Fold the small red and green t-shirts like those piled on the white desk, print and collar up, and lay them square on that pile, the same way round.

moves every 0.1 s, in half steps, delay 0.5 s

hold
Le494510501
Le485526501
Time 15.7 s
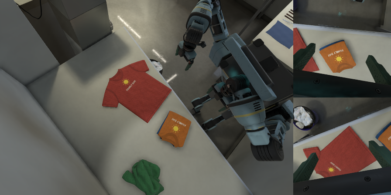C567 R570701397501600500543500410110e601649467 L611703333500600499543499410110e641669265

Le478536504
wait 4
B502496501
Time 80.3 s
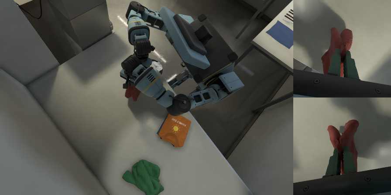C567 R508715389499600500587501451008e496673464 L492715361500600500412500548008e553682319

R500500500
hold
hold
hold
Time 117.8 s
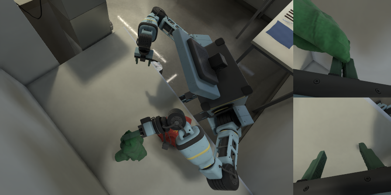C567 R512726408500600500599500483071e532692480 L490660276411537472470408474005e586671241

L510440557497508512500e481480529
L509444560499510512500e473488533
L509448560498510510500e478486533
L508450558498510510500
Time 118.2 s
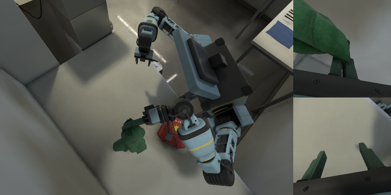C567 R512726408500600500599500483071e532692480 L491645285407527475478405480004e582668246

L510450557499510512500e481486531
L510454553499510512500e477494531
L508462545497508508500e481494529
L506468537499506507500e490486525
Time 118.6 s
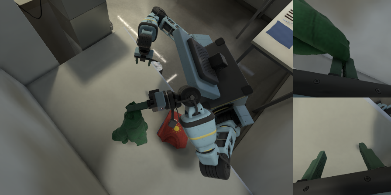C567 R512726408500600500599500483071e532692480 L493632297403519482485403482004e577664253

L507472532498504505500
L504484518499502503500
hold
hold
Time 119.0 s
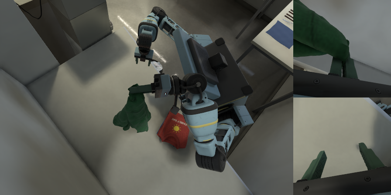C567 R512726408500600500599500483071e532692480 L495622309401511488490402485004e573661260

L500500500
hold
hold
hold
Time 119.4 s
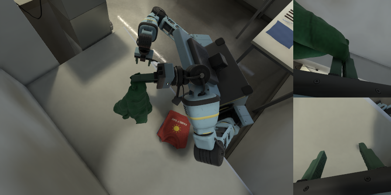C567 R512726408500600500599500483071e532692480 L496617315401509491493401485004e572659263

hold
hold
L501500502
hold
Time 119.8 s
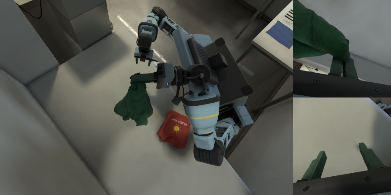C567 R512726408500600500599500483071e532692480 L496617315401509491493401485004e572659263

hold
hold
hold
hold
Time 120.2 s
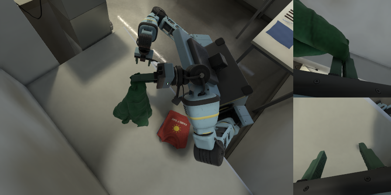C567 R512726408500600500599500483071e532692480 L496617315401509491493401485004e572659263

hold
hold
hold
hold
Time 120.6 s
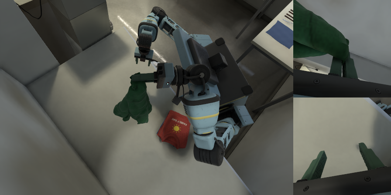C567 R512726408500600500599500483071e532692480 L496617315401509491493401485004e572659263

hold
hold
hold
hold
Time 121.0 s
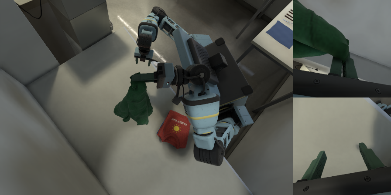C567 R512726408500600500599500483071e532692480 L496617315401509491493401485004e572659263

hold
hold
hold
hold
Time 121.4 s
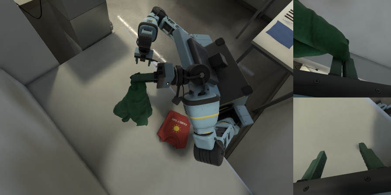C567 R512726408500600500599500483071e532692480 L496617315401509491493401485004e572659263

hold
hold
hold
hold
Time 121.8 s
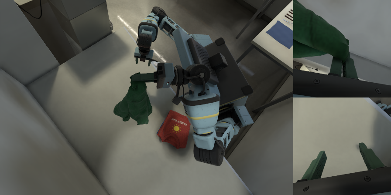C567 R512726408500600500599500483071e532692480 L496617315401509491493401485004e572659263

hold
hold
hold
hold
R497494495495500503500
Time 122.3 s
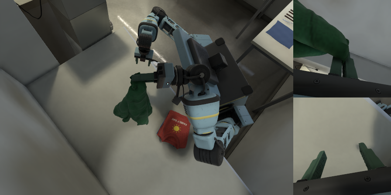C567 R512726408500600500599500483071e532692480 L496617315401509491493401485004e572659263

R495488489490500502500
R494484483484500503500
R492482477478498504500
R490480474471498505500
R489476472469498504500
R488472470467498505500
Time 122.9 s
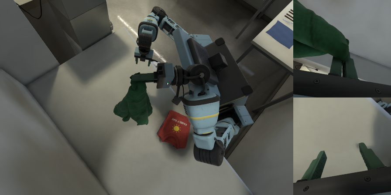C567 R511725406499600495599500483071e532692480 L496617315401509491493401485004e572659263

R487472468467498505500
R488472470467498505500
R488470470468498507500
R486470471468498507500
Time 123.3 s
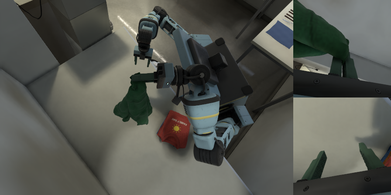C567 R509720401497597476599500484071e535693483 L496617315401509491493401485004e572659263

R488470470467498505500
R488470470467498505500
R488468470467498505500
R488468470467500505500
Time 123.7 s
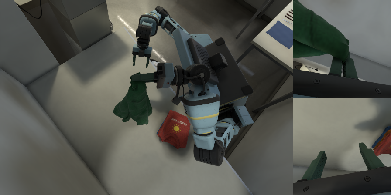C567 R506713394493586450599500486071e537695486 L496617315401509491493401485004e572659263

R489470472469500504500e510506511
R492470473469498504500e509506509
R492468473467498505500e508510507
R491468471467498505500
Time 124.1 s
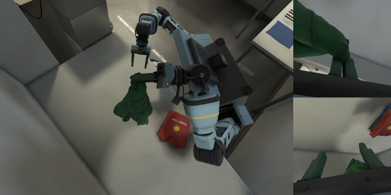C567 R504707388492573432599500488071e539698489 L496617315401509491493401485004e572659263

R492466473467498505500
R492466473467498505500
R492468475469498504500
R492468475467498505500
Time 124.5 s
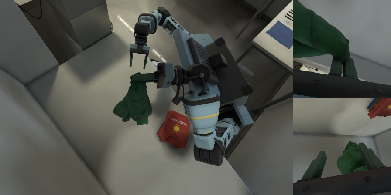C567 R502700382491554417599500489071e541700490 L496617315401509491493401485004e572659263

R493468477467498505500
R492472479470498503500
R494476483474500501500
R496480486481500502500
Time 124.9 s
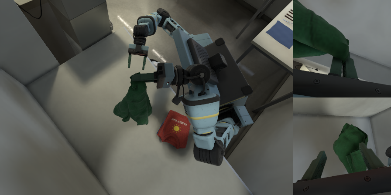C567 R500693376491532406600500490071e541703490 L496617315401509491493401485004e572659263

R497484488487500502500
R497492493494500501500
hold
hold
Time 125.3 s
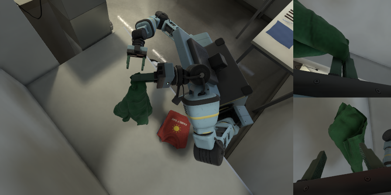C567 R499686371491510401600500491071e539708489 L496617315401509491493401485004e572659263

hold
R499500498500496500497 L502500499500504500500
R494500496500492500500 L503502501500508500500
R489502492500490500496e483508484 L503504501500512500500
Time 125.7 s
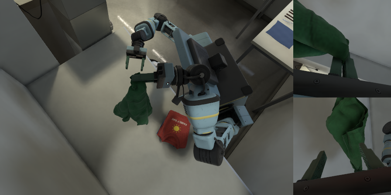C567 R498684370491504400600500491071e538709488 L496617315401509491493401485004e572659263

R489504492500486500495e478508477 L504504503501514502500
R488502493500482500500 L504504505499518503500
R487502491499480498496 L505504506498522501500
R484502490499480498500e469530457 L506506504500524500500
R483504488500480500496e469536453 L506506504500522500500
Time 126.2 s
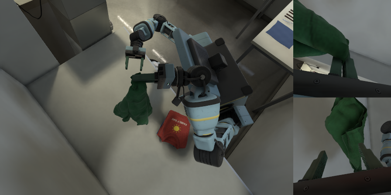C567 R497684369496504400600500496066e536710485 L496617315400509496492401486004e572660261

R483506488500480500500 L506506504500522500500
R484504490500480500497 L507506506500522500500
R484500490500480500500e470510450 L507504506500522500500
R485502487500480500497e472516447 L509504505499524503500
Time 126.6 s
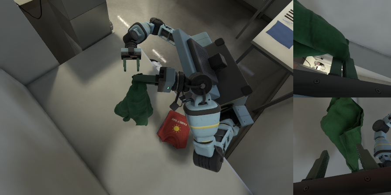C567 R494684367511503401599500511059e530715478 L497618316401509512490401487004e573665256

R487504486500480500500e472508445 L506506504499524503500
R488502484500480500497e473504444 L506506504500522500500
R489500481500480500500e474500441 L507504506500522500500
R490500478502480499500e477498438 L507504506500522500500
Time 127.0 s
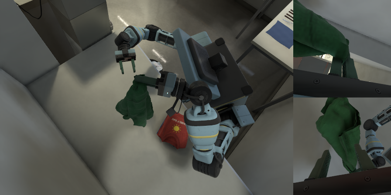C567 R490685365526503404597500526052e523719468 L499620318404509528488401489004e573669252

R493500477502480499500 L507506506500522500500
R492500475500480500495 L506506504500522500500
R493500477500480500500e482486433 L506506504500522500500
R493500477500480500500e487488431 L504506505498522501500
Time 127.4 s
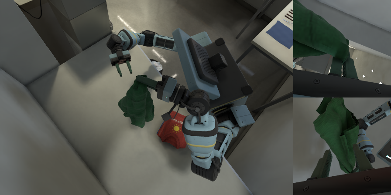C567 R487685361541503409591500541046e517720455 L500621319411508544486401491004e573674249

R493502477499480498500e488480433 L507506506498522501500
R492500479500482500496e491474435 L506506504500522500500
R493500481500484500500e491468440 L507504506500520500500
R496500482500484500500 L504506505500518500500
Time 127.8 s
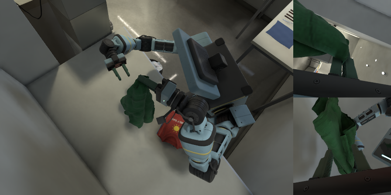C567 R485685356555504416584500555041e513718441 L501622320420509559485401494004e572679248

R496500486500488500500 L504504505500514500500
R497498488500492500500 L503502501500508500500
L503500501
hold
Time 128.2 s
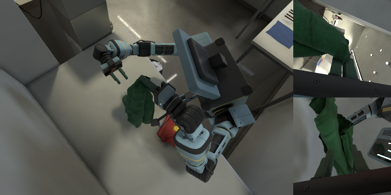C567 R484685352566503425575500566037e511712426 L503624321430509571484401496004e570682249

hold
hold
hold
hold
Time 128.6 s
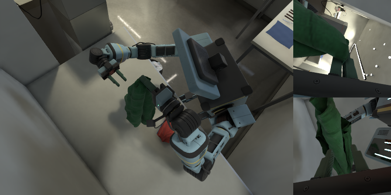C567 R483685349571503430570500571037e511707418 L504624321435508576484401497004e569684249

hold
L499500498
hold
hold
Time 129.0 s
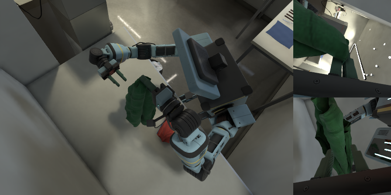C567 R483685349571503430571500571037e511707419 L504624321435509576484401497004e569684249

hold
hold
hold
hold
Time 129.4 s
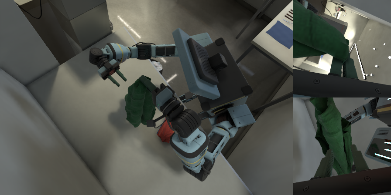C567 R483685349571503429571500571037e511707419 L503624321435509576484401497004e569684249

hold
hold
hold
hold
hold
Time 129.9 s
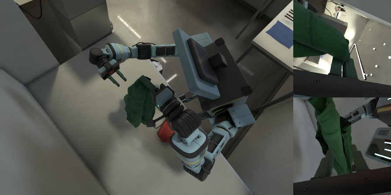C567 R483685349571503429571500571037e511707419 L503624321435509576484401497004e569684249

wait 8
R506500499500502500500
R515498499500504500500
R521496501500508500500
R522492500500512500497
R529492500500514500500
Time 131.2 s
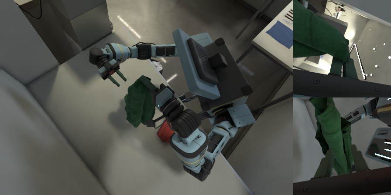C567 R483685349571503429571500571037e511707419 L503624321435509576484401497004e569684249

R532492498500514500500
R533492495500514500500
R533492491500514500500
R530494484500512500500
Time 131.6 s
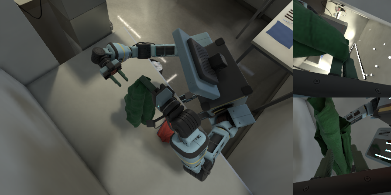C567 R487685349568504426574500568037e511714427 L503624321435509576484401497004e569684249

R527496478498508501500e503508516
R525498473498506501500
R524498471500506500500
R522498472500506500500
